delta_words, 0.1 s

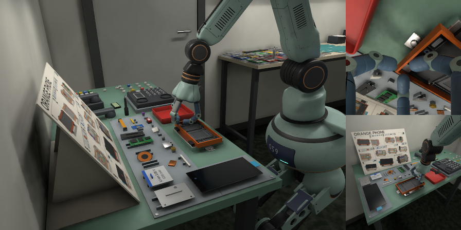R 8 370 821, -26 96 -5, 44 7 -89, 19, tips 0 -18 132, 15 9 132, -15 9 132. Base. Camera 394, -2 38 92, 100 4 0

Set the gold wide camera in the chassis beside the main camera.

R up 4 near 1 tipaway 0 open 2t500499500i501501500m499501500 B500500500
